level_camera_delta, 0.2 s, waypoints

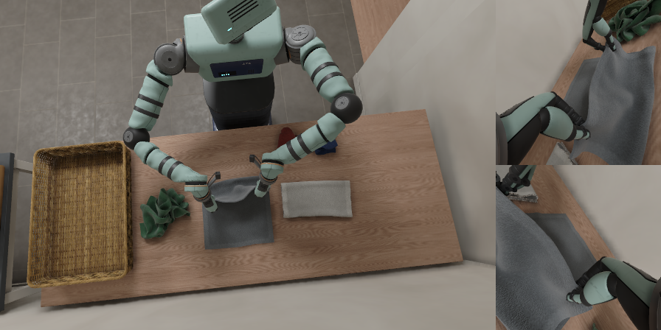R -156 1101 68, -7 98 20, 34 21 -92, 0, tips 12 31 106, 15 42 105, 3 41 107. L 35 1081 116, 3 99 11, 33 -11 94, 0, tips 10 -29 106, 14 -43 106, 4 -41 106. Base. Camera 1186, -1 98 20, 100 1 0

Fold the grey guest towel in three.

R493490516500500500500t502519493i502488495m501492496 L499498504499497500499t504479493i502512495m500506497 B500500499
